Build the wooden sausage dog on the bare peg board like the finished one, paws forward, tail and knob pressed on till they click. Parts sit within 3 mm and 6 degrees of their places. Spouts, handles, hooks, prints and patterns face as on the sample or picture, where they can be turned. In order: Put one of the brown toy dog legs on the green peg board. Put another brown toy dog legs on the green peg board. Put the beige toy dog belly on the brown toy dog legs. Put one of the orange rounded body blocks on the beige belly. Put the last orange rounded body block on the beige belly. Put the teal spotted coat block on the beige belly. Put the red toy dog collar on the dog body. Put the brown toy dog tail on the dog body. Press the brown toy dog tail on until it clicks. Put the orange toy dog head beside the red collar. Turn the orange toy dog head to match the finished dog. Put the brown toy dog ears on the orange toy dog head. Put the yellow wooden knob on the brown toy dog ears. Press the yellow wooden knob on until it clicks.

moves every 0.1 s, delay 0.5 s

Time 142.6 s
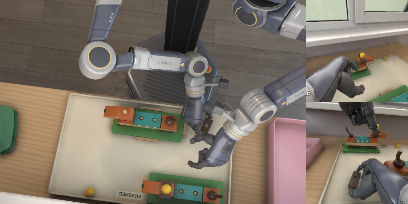C573 R548750307547585476454500411034t515514625i515582626m507544574r490540566l479539560e463684337 L530716279442581508513500599030t515484624i515421626m507457574r490460566l479461560e634663335

R496475504500499500500t501513498i501489498m500500498r500500497l500500498e493486500
R489464510500497500500t502521496i502481496m500500497l500500497e482477501
R482458515500495500500t502522495i502480496m500500497r500500497e473472504 Le500501500
R477457519500494500500t501523495i502478495m500500497r500500497l501500497e467471508
R473457520500494500500m500500497r500500497e463472513
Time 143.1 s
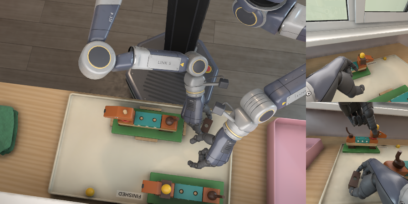C573 R547748307547585476454500411031t515515625i515579626m507544574r490540566l479539560e462683337 L530716279442581508513500599030t515484624i515421626m507457574r490460566l479461560e634663335

R468461520500494500500m500500497r500500497l501501498e457474518
R463465517500494500500i502478496m500500497r500500497l500500498e451474526
R457470513500494500500e444477536
R452477510500494500500m500500497r500501497l500500498e441485547
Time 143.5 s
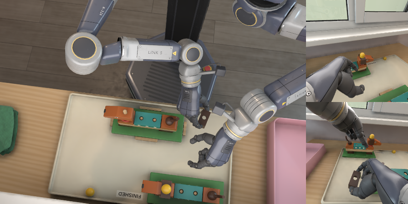C573 R541731312549585479460500408029t515517624i516578625m507544570r490540562l479540557e452671339 L530716279442581508513500599030t515484624i515421626m507457574r490460566l479461560e634663335

R449482506500493500500e441489558
R448487503500493500500m500500497l500501498e447493566
R447490497500494500500e454507568
R447494492501494500500t502522495m500501498r499501499l500501499e463518565
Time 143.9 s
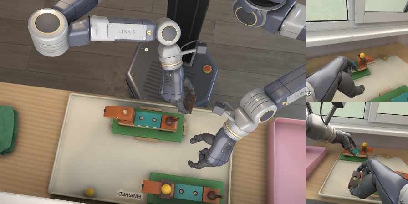C573 R525716320550585483468500405029t515517624i515578625m507544567r491540559l479540554e431660351 L530716279442581508513500599030t515484624i515421626m507457574r490460566l479461560e634663335

R449497485500494500500
R453500481500495500500
R462502482500496500500r500502499
R473503485499497500500
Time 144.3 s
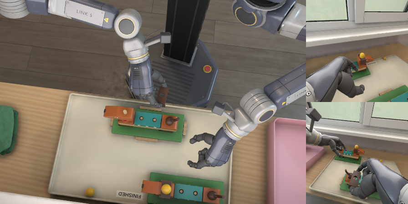C573 R502709321551585488478500402029t515517624i515578625m507544564r491541557l479541552e408658378 L530716279442581508513500599030t515484624i515421626m507457574r490460566l479461560e634663335

R486502492
R496501499500500501500
hold
hold
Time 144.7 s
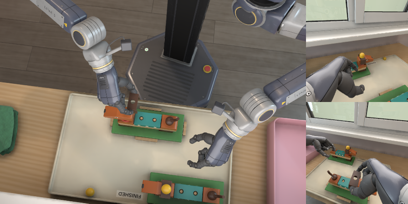C573 R482709314553584492485500401029t515518624i515578625m507545563r490542556l478541551e400664397 L530716279442581508513500599030t515484624i515421626m507457574r490460566l479461560e634663335

hold
hold
hold
hold
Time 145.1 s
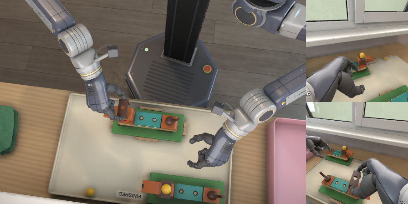C573 R479710311553585492486500401029t515518624i515578625m507545563r490543556l478541551e400665398 L530716279442581508513500599030t515484624i515421626m507457574r490460566l479461560e634663335

R501500501
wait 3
R500500501501500500500
R501500502502500500500e501494498
R501501502e502495497
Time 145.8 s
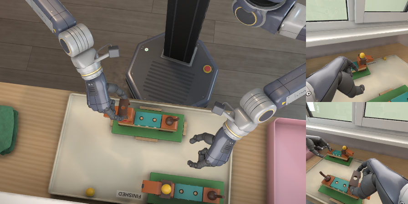C573 R479710311552585492486500401029t515518624i515578625m507545563r490543556l478541551e400665398 L530716279442581508513500599030t515484624i515421626m507457574r490460566l479461560e634663335

R501503501
R500505501
R500506501
R500505501
R500505501
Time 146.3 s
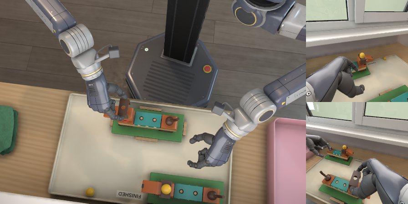C573 R479710312552585494486502401029t515518624i515578625m507545563r490543556l478541551e400664398 L530716279442581508513500599030t515484624i515421626m507457574r490460566l479461560e634663335

R500505501
R500505501
R501505501
R501505501
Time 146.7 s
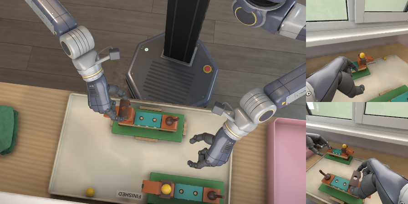C573 R479713312553585494486502401029t515518624i515578625m507545563r490543556l478541551e400665397 L530716279442581508513500599030t515484624i515421626m507457574r490460566l479461560e634663335

R500505501
R500505501
R500505501
R500505501
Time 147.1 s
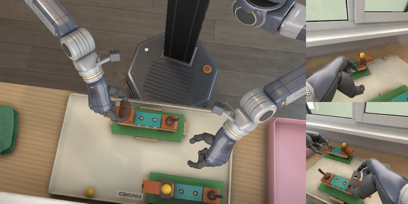C573 R479715312553585494486501401029t515518624i515578625m507545563r490543556l478541551e400667397 L530716279442581508513500599030t515484624i515421626m507457574r490460566l479461560e634663335

R500505501
R500505501
R500505501e500500499
R500505501
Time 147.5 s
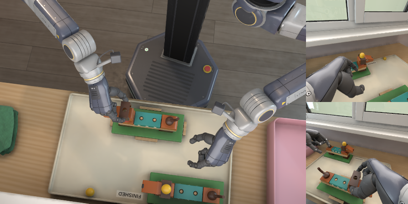C573 R479718312553585494486502401029t515518624i515578625m507545563r490543556l478541551e400669397 L530716279442581508513500599030t515484624i515421626m507457574r490460566l479461560e634663335

R500505501
R500506501
R500505501
R500505501
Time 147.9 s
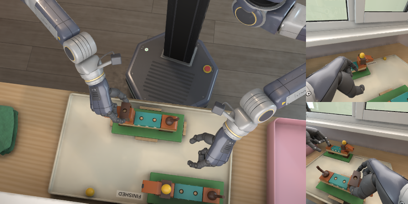C573 R479720312553585494486502401029t515518624i515578625m507545563r490543556l478541551e400670397 L530716279442581508513500599030t515484624i515421626m507457574r490460566l479461560e634663335

R500504501t502511499i501488499
R500503501t500501500i500499500
R500502501t500498500i500501500
Rt499498500i500503500
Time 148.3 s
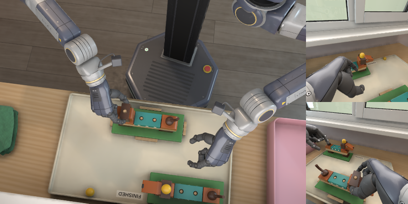C573 R479723312553585494486502401029t515518624i515578625m507545563r490543556l478541551e400671397 L530716279442581508513500599030t515484624i515421626m507457574r490460566l479461560e634663335

Rt500497500i500503500
Rt500491500i500507500m500499503r500499502l500499502
Rt500492500i500505500m500499507r500496503l501497503
Rt500495500i500503500m500498507r500499505l500498505
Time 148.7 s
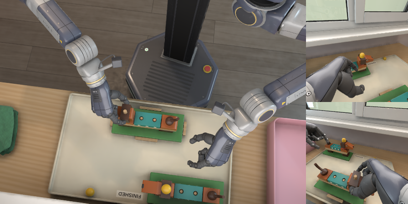C573 R479724312553585494486501401032t515516624i515580625m507545563r490543556l478541551e400673397 L530716279442581508513500599030t515484624i515421626m507457574r490460566l479461560e634663335

Rm500499507r500499503l500499503
R498495501m500500505r500501505l500500502
R492486502l501500502
R486479500500503500500t500508500i500493500m500501502r500499505l501500504e500482509
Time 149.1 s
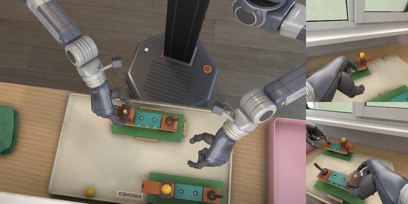C573 R479724312553585494486502401041t515508625i515586626m507544566r490542557l478540553e400673397 L530716279442581508513500599030t515484624i515421626m507457574r490460566l479461560e634663335

R482476494500509500500t500511500i500489500r500499503
R481480487500514499500t500511500i500489500
R484489481499516499500t500503500i500496500 L500499501
R488498478499517499500t500499500i500498500
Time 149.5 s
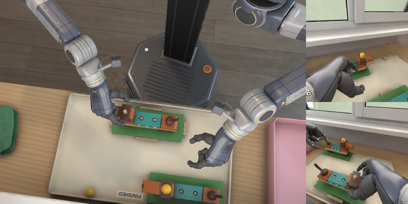C573 R477722312553585494486502401043t515507624i515586626m507543573r490541563l478539556e400671398 L530716279442581508513500599030t515484624i515421626m507457574r490460566l479461560e634663335

R489502476499518499500t500500499i500496500e505503478
R490505476499518499500t501510499i501488498m500500498r500500498l500500498e505505477
R490506477499518499500t500502500i500497500m499500500r499500500l500501500e507508475
R490507477499518499500i500503500m500500501l500500501e508510474
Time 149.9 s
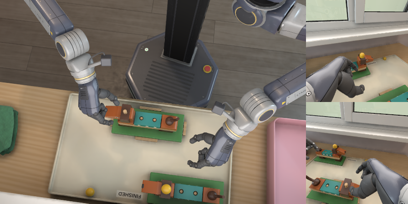C573 R470714306551584484468501405027t515518625i515575626m507544574r490540566l479539560e400666399 L530716279442581508513500599030t515484624i515421626m507457574r490460566l479461560e634663335

R490507477499518499500t499497501r500500501l500500501e509510474
R491508477499518500500t500499500e511511472
R491509477498518500500e512512472
R491510478498518499500e513510474
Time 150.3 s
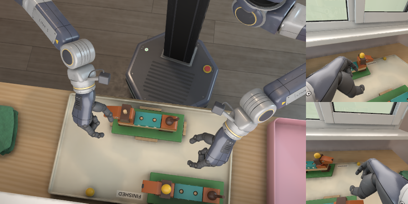C573 R465716295547583470444502417018t516522624i516568625m506544573r490540565l479539559e402668390 L530716279442581508513500599030t515484624i515421626m507457574r490460566l479461560e634663335

R491512479499518499500
R492514480499518500500
R492515480498518500500
R493517481498518500500e520512474
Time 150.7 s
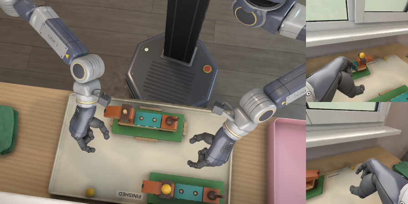C573 R460720283537582457424501435024t515519624i515574625m507544574r490540566l478539560e406672378 L530716279442581508513500599030t515484624i515421626m507457574r490460566l479461560e634663335

R493519483499518500500e522511475
R494520484499518500500e524514476
R494521484498518500500e525515478
R495522485498517500500e527515478
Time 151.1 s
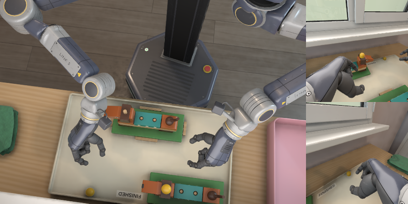C573 R456726273525581447409501458024t515519624i515574625m507544574r490540566l478539560e413678367 L530716279442581508513500599030t515484624i515421626m507457574r490460566l479461560e634663335

R495521487499517500500
R496520489499515501500
R496518490499512501500
R497514494499508500500
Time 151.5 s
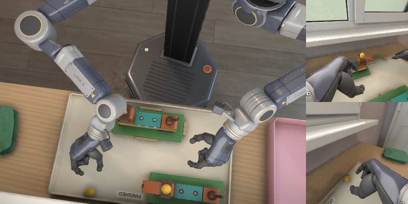C573 R452735265510580441401501485024t515519624i515574625m507544574r490540566l478539560e423684357 L530716279442581508513500599030t515484624i515421626m507457574r490460566l479461560e634663335

R499506498
hold
hold
hold
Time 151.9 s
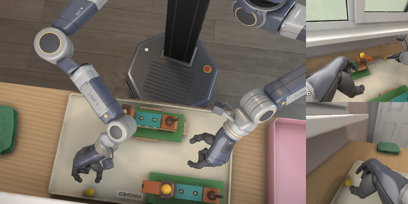C573 R450745259495579439400500507024t515519624i515574625m507544574r490540566l478539560e434690349 L530716279442581508513500599030t515484624i515421626m507457574r490460566l479461560e634663335

R499499501
hold
R498498500
hold
R499499501
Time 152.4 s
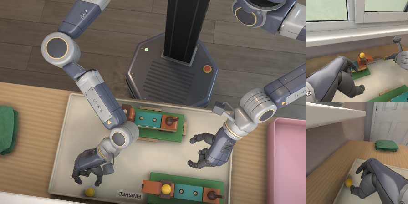C573 R449746259494579439400500510024t515519624i515574625m507544574r490540566l478539560e436691348 L530716279442581508513500599030t515484624i515421626m507457574r490460566l479461560e634663335

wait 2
R500506497
R500513492
R500515489
R500514490e514504494
R500511492
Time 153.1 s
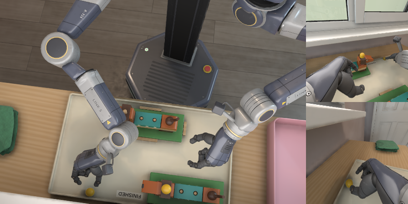C573 R449746258494579439400500510024t515519624i515574625m507544574r490540566l478539560e436691349 L530716279442581508513500599030t515484624i515421626m507457574r490460566l479461560e634663335

R499508495t500504500i500496500
R499505497t500505500
Rt500505500i500496500
Rt500504500i500496500
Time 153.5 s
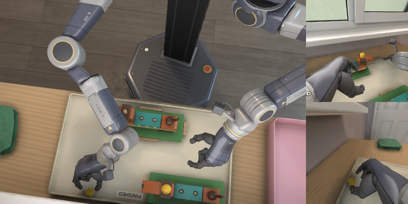C573 R449752254494579439400500510024t515519624i515574625m507544574r490540566l478539560e441693346 L530716279442581508513500599030t515484624i515421626m507457574r490460566l479461560e634663335

R499500501t500504500i500496500
Rt500504500i500496500
Rt500504500i500495500
Rt500502499i500497499
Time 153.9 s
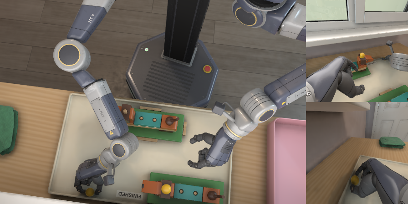C573 R449755252494579439400500510018t515524624i516570625m507544574r490540566l478539560e443694345 L530716279442581508513500599030t515484624i515421626m507457574r490460566l479461560e634663335

R500497502t500507498i501492498m500500498r500500498l501500498
R500488502500499500500t501513496i502488496m500500497r500500497
R500476504500497500500t501514496i502487496m500500497l501500497
R503466511500492500500m500500497r500500497e475481508
R506459517499487500500t500509498i500492498m500500497r500500497l501500497
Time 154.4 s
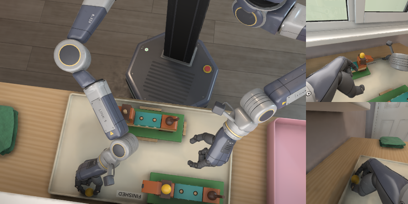C573 R449755252494579439400500510013t516527625i515567626m507544574r490540566l478539560e443694345 L530716279442581508513500599030t515484624i515421626m507457574r490460566l479461560e634663335

R508457522500483500500t500507499i500493499m500500497r500500497
R509457525500482500500t501509498i501491498m500500497r500500497l500500498e465477522
R512460529500482500500t501510498i501489497m500500497r500500497l500500498e468478524
R515465533500482499500t501512497i501488496m500500497l500500498e471482526
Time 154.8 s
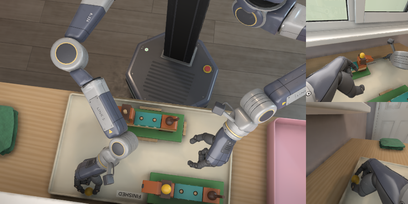C573 R450748253496579439400500506012t515528624i516565625m507544572r490540563l479539557e437690347 L530716279442581508513500599030t515484624i515421626m507457574r490460566l479461560e634663335

R517470537500482499500t502514496i502487496m500500497r500501498l500501498e472483528
R518476540500481500500m500500497e477485528
R519481542501481500500m500501498e478490529
R520484543500482500500t501513497m500501498r499501499l500501499e480492530
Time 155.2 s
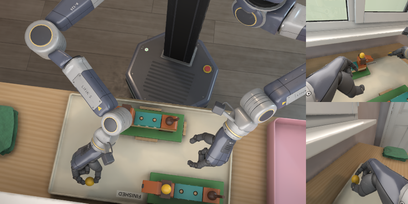C573 R454730262511579439402499481012t515528624i516566625m507544568r490540560l479539554e422680357 L530716279442581508513500599030t515484624i515421626m507457574r490460566l479461560e634663335

R521490545500482500500e482495530
R522492544500482499500e484496530
R521496543501482499500r500502499l500501499e487496529
R519499541501483500500e488499528
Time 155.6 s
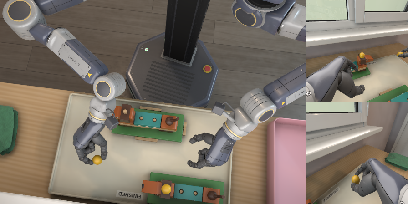C573 R462717279527579445411499455012t516528624i516565625m507544564r491540557l479540552e411673370 L530716279442581508513500599030t515484624i515421626m507457574r490460566l479461560e634663335

R516501534500487500500e491502522
R513503525500492499500t501511497i501490497e495503513
R507503514500496499500t501510498i501491498
R502501505500498500500t500505499i500496499
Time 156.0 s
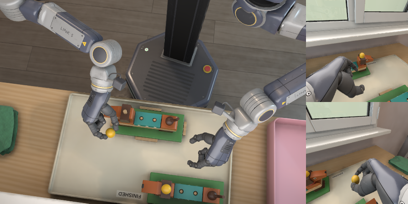C573 R472713298541579454426500433012t515528624i516565625m507545563r490541557l478541551e404671383 L530716279442581508513500599030t515484624i515421626m507457574r490460566l479461560e634663335

Ri500495499m500500501r500500501l501500501
Rm500500502
Rl501499502
R501500500501500500500
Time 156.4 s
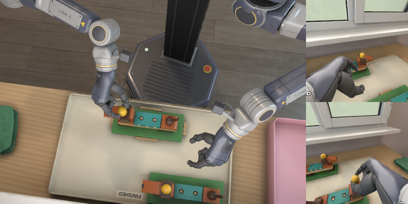C573 R479714312549579462438500421012t515528624i516565625m507545562r490543556l478542551e402672389 L530716279442581508513500599030t515484624i515421626m507457574r490460566l479461560e634663335

R501502499
R500503499
R500504500
R500505501
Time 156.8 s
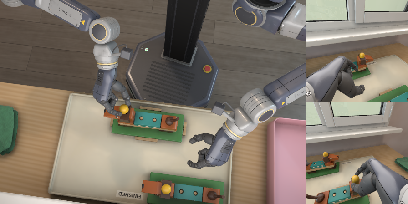C573 R479714312549579462439500421013t515527624i515566625m507545564r490543557l479542551e402672390 L530716279442581508513500599030t515484624i515421626m507457574r490460566l479461560e634663335

R500506501
R500506501
R500504501t500503499i500497499
R500503501t500501500i500499500
